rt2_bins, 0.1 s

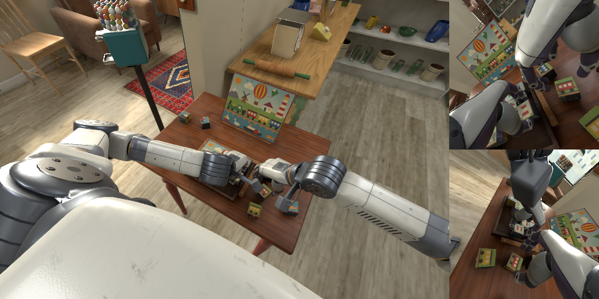R 403 65 73, 0 0 -100, 31 95 0, 47, tips 15 16 124, 24 78 126, 6 78 125, -10 41 66, -22 39 59. L 401 168 43, 0 0 -100, -100 -5 0, 33, tips 14 -22 124, 24 -70 125, 6 -71 125, -10 -42 56, -22 -42 51. Camera 112 38 628, 50 31 -81, 53 -85 0

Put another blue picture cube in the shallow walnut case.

0 128 128 128 128 128 128 130 128 128 128 128 128 128 128 128 128 128 128 128 128 128 128 128 128 127 128 128 128 169 128 132 128 128 126 128 128 126 128 128 129 128 128 128 128
